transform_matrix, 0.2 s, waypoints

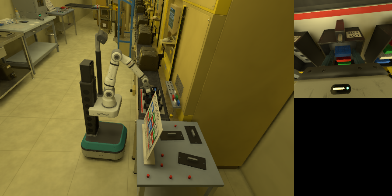R 499 67 20, 38 3 -93, -10 99 -1, 57. Base. Camera 417 -1481 1048, 2 83 -56, 99 4 10
matrix: -0.921 -0.101 0.376 0.499 -0.096 0.995 0.033 0.067 -0.378 -0.006 -0.926 0.020; gripper: 0.057
base: 0.000 0.000 0.000

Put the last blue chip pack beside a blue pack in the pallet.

matrix: -0.921 -0.101 0.376 0.513 -0.096 0.995 0.033 0.058 -0.378 -0.005 -0.926 0.117; gripper: 0.061
